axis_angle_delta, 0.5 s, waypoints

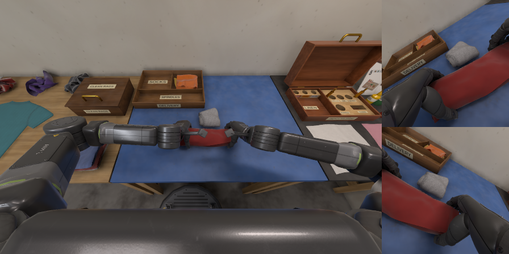R 372 -177 21, 0 19 -98, 100 -3 -1, 77, tips 15 2 125, 21 92 126, 4 96 125, -13 96 122, -28 96 107. L 377 9 20, -1 -19 -98, -100 4 0, 82, tips 15 2 124, 21 -94 126, 4 -95 125, -13 -97 122, -28 -98 106. Base. Head 0 54. Camera 82 -1 553, 55 0 -84, 0 -100 0

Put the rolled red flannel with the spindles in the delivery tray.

right position: 0.2 0.0 0.1; rotation: -0.71 -0.71 -0.04 0.7; gripper: 5.6; thumb: 0.0 0.9 0.0; index: 0.0 -0.9 0.0; middle: 0.0 -1.4 0.0; ring: 0.0 -1.4 0.0; little: 0.0 -1.1 0.3
left position: 0.4 0.0 0.0; gripper: 5.6; thumb: 0.0 -1.5 0.0; index: 0.0 1.1 -0.1; middle: 0.0 1.3 0.0; ring: 0.0 1.5 0.0; little: 0.1 1.0 0.3
base: 0.0 0.0 0.0
